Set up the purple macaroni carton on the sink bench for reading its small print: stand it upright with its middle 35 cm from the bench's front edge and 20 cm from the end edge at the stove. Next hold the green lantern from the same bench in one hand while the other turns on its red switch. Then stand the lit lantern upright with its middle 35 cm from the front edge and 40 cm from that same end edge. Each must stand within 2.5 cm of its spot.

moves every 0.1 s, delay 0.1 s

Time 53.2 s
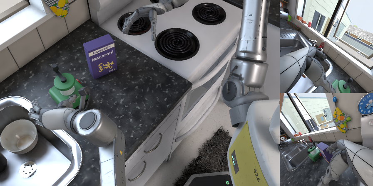C555 R495697460470554421406500535104t509489633i525612635m506613636r488613632e588623451 L431680368475552582595496531101t509508634i525390635m507390636r488390631e496664251

hold
hold
L502501497
hold
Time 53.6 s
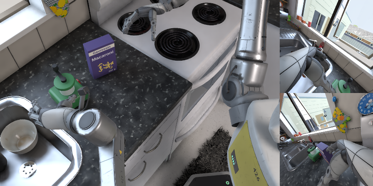C555 R494698461470554421406500535104t509489633i525612635m506613636r488613632e588623451 L431680368476552582595496531101t509508634i525390635m507390636r488390631e496664251

hold
hold
hold
hold
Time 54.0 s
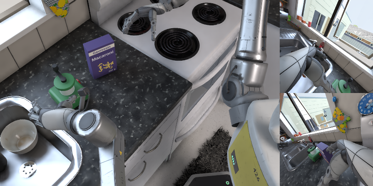C555 R494698461470554421406500535104t509489633i525612635m506613636r488613632e588623451 L431680368476552582595496531101t509508634i525390635m507390636r488390631e496664251

hold
hold
hold
hold
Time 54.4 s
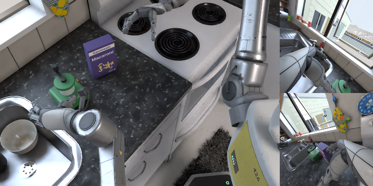C555 R495697461470554421406500535104t509489633i525612635m506613636r488613632e588623451 L431680368476552582595496531101t509508634i525390635m507390636r488390631e496664251

done
